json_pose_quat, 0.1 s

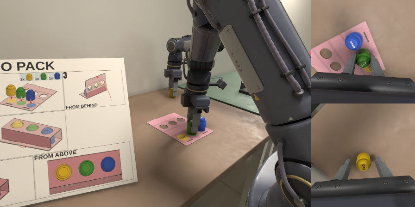R 674 -244 29, 0 -1 -100, -80 60 0, 60. L 407 -4 30, 0 0 -100, -80 60 0, 33. Base. Camera 103 547 356, 60 -70 -38, -75 -66 4
{"right": {"position": [0.674, -0.244, 0.029], "rotation": [0.000, 0.447, -0.894, 0.003], "gripper": 0.060}, "left": {"position": [0.407, -0.004, 0.030], "rotation": [0.000, -0.445, 0.895, -0.001], "gripper": 0.033}, "base": [0.000, 0.000, 0.000]}

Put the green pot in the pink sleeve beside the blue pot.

{"right": {"position": [0.673, -0.244, 0.029], "gripper": 0.030}, "left": {"gripper": 0.048}, "base": [0.000, 0.000, 0.001]}
